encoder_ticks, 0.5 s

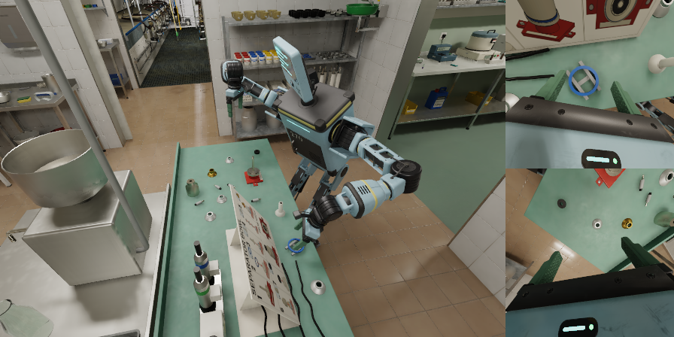R joints 153 52 -86 111 122 -110 125, 388 -250 318, 5 0 -100, 86 51 4, 110. L joints 138 72 -120 97 -71 56 -28, 543 403 58, 31 -33 -89, -72 -69 1, 84. Torso joints 408. Base. Camera 1015 780 875, -45 -64 -62, -81 59 -2
3791,2644,1073,3313,3439,793,3471,110,3623,2865,678,3148,1234,2686,1724,84,408,0,0,2048

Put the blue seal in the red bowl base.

3790,2643,1073,3312,3438,793,3471,110,3603,2857,679,3129,1240,2670,1707,84,408,0,0,2048
